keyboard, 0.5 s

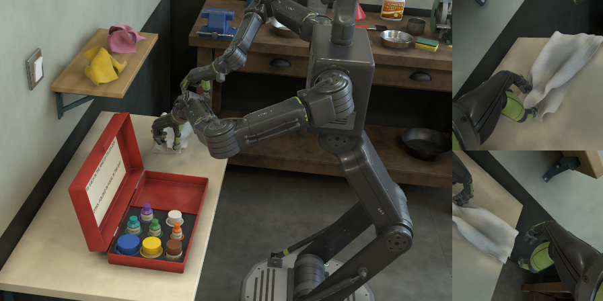R -64 1031 1986, -15 98 15, -96 -18 20, 40, tips 14 20 124, 24 74 126, 7 74 126, -10 40 66, -21 39 60. L -142 1104 1785, 0 100 1, 82 1 -57, 43, tips 15 -18 125, 24 -76 125, 7 -76 126, -10 -40 66, -21 -39 60. Base. Camera 1965, 3 53 85, 100 -5 0

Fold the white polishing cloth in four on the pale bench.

L> f5 z5 thumb 0 3 0 index 0 -2 0 middle 0 -3 0
